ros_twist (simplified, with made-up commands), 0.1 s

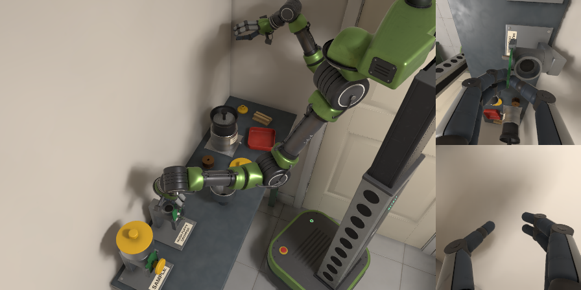R 661 26 513, 63 73 -28, -23 52 83, 45, tips 0 -32 146, 12 31 146, -12 31 146. L 366 654 227, -3 -21 -98, 93 34 -10, 0, tips 0 8 145, 12 -8 146, -12 -7 147. Base. Camera -268 1051 1376, 48 -46 -75, -70 -71 -1

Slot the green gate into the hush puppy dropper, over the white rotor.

right_twist: {linear: {x: 0.000, y: 0.000, z: 0.000}, angular: {x: 0.00, y: 0.00, z: 0.00}}
right_gripper: {position: 0.046}
right_thumb: {thumb_x: 0.000, thumb_y: 0.000, thumb_z: 0.000}
right_index: {index_x: 0.000, index_y: 0.000, index_z: 0.000}
right_middle: {middle_x: 0.000, middle_y: 0.000, middle_z: 0.000}
left_twist: {linear: {x: -0.009, y: -0.004, z: -0.051}, angular: {x: 0.00, y: 0.00, z: 0.00}}
left_gripper: {position: 0.000}
left_thumb: {thumb_x: 0.000, thumb_y: 0.000, thumb_z: 0.000}
left_index: {index_x: 0.000, index_y: 0.000, index_z: 0.000}
left_middle: {middle_x: 0.000, middle_y: 0.000, middle_z: 0.000}
cmd_vel: {linear: {x: 0.000, y: 0.000}, angular: {z: 0.00}}
